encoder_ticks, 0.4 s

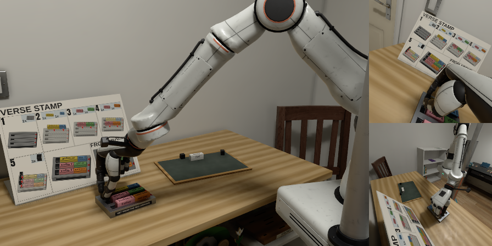R joints -62 39 101 -95 21 122, 438 607 44, 1 21 -98, 93 37 9, 3, tips 22 49 176, 23 83 178, 10 64 89, -14 61 80, -31 60 72. Torso joints 555. Camera -533 620 548, 92 -24 -29, -25 -97 2
1346,2495,3194,965,2286,3431,3,22,49,176,23,83,178,10,64,89,-14,61,80,-31,60,72,555

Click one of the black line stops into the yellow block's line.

1347,2495,3195,962,2286,3434,0,22,53,175,23,79,177,9,64,89,-14,61,80,-30,59,73,555
